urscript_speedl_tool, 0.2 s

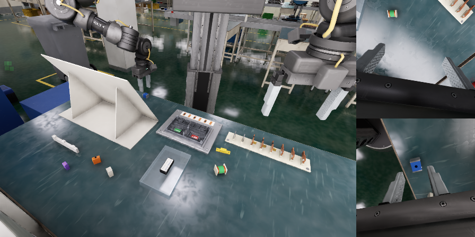R -158 442 807, 0 100 0, -53 0 -85, 44. L 261 215 304, 0 100 0, 100 0 -8, 110. Base. Camera 502, 2 62 78, 100 -3 0

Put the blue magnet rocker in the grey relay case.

speedl(in_tool([0.002, 0.002, 0.009, 0.00, 0.00, 0.00]), a=5) # right
rq_move(154) # right
speedl(in_tool([0.000, 0.000, 0.000, 0.00, 0.00, 0.00]), a=5) # left
rq_move(0) # left
set_base([0.000, 0.000, 0.00])
